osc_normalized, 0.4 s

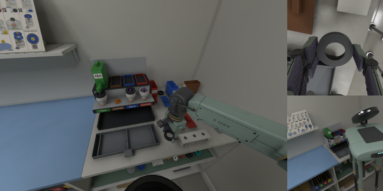R 535 -52 77, 0 0 -100, -84 -55 0, 57. Base. Head 13 38. Camera 240 20 547, 77 18 -62, 23 -97 0

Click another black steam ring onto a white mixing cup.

[0.283, 0.305, 0.502, 0.001, -0.004, 0.741, 0.20, 0.000, 0.000, 0.000, 0.000, 0.000]
